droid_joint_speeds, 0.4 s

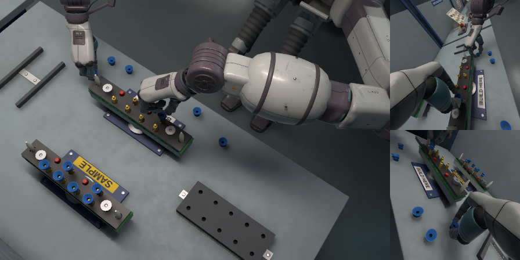R joints 134 69 -96 116 86 -53 12, 712 -263 25, 0 0 -100, 79 61 0, 6, tips 22 40 153, 24 77 154, 9 56 78. L joints 139 45 -88 108 95 -62 10, 728 47 148, 1 2 -100, -58 82 1, 3, tips 21 -41 153, 24 -75 155, 9 -54 93. Torso joints 269. Base. Camera 1088 429 1058, -36 -27 -89, -63 78 2

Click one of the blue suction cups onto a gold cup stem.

[0.00, 0.00, 0.00, 0.00, 0.00, 0.00, 0.00, 1.00, 0.000, 0.000, 0.000, 0.000, 0.000, 0.000, 0.000, 0.000, 0.000, -0.02, 0.00, -0.01, 0.01, -0.03, 0.02, 0.00, 0.98, 0.000, -0.004, 0.003, 0.000, 0.007, 0.002, 0.000, -0.002, 0.000, 0.000, 0.000, 0.000, 0.000]
